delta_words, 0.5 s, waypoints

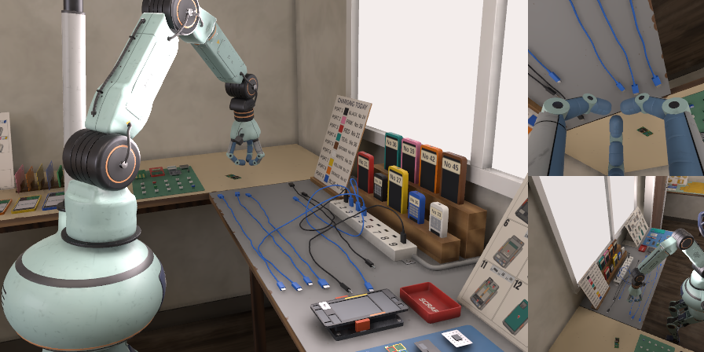R -68 392 1456, 1 99 16, -77 -9 63, 14, tips 0 -15 132, 13 7 132, -13 8 133. Base. Camera 515, -1 29 96, 100 4 0

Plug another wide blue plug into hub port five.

R left 43 down 89 away 47 tipaway 3 ccw 15 tipright 1 open 1t500500500i500500500m500500500 B500500500
